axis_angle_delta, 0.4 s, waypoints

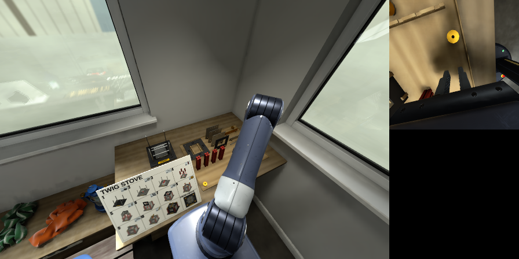R 321 -350 47, 0 -1 -100, -100 -2 0, 22. Base. Camera 15 117 813, 66 -31 -69, -43 -90 0

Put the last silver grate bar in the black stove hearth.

position: 12.5 -10.1 0.6; rotation: 0.06 0.02 1.00 3.1; gripper: 2.1
base: 0.0 0.0 0.0
